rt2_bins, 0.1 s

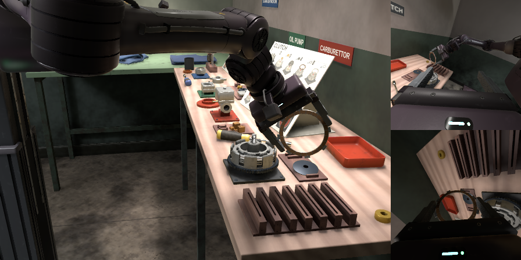R 595 -253 115, 63 13 -76, -77 25 -59, 99. L 344 85 271, 27 -96 -7, -93 -28 25, 110. Base. Camera 284 -906 388, 12 93 -36, 99 -13 -1

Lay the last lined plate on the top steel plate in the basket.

0 123 136 128 108 119 155 47 128 128 128 128 128 128 0 128 128 128
